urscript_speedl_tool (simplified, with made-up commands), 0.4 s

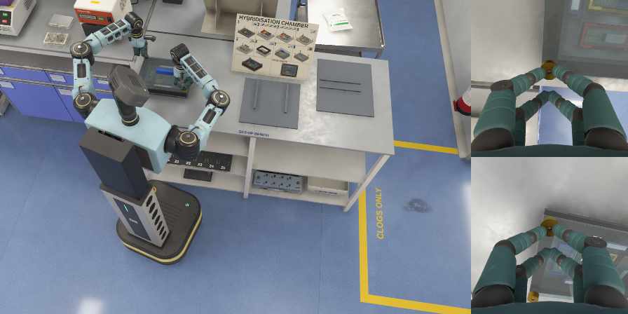R -218 1574 1287, 0 100 -1, -100 0 -8, 7, tips 17 -11 131, 19 12 131, -19 5 130, -19 -4 131. L -453 1574 1487, 0 100 0, -6 0 -100, 8, tips 22 11 131, 19 -13 131, -19 -6 130, -19 4 130. Base. Camera 1660, 2 88 48, 100 -3 0

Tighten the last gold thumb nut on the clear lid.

right: speedl(in_tool([0.001, -0.002, 0.000, 0.01, 0.00, 0.06]), a=5)
right: rq_move(255)
right: set_thumb([0.000, 0.000, 0.000])
right: set_index([0.000, 0.000, 0.000])
right: set_middle([0.000, 0.000, 0.000])
right: set_ring([0.000, 0.000, 0.000])
left: speedl(in_tool([0.000, 0.000, 0.000, 0.00, 0.00, 0.00]), a=5)
left: rq_move(255)
left: set_thumb([0.000, 0.000, 0.000])
left: set_index([0.000, 0.000, 0.000])
left: set_middle([0.000, 0.000, 0.000])
left: set_ring([0.000, 0.000, 0.000])
set_base([0.000, 0.000, 0.000])
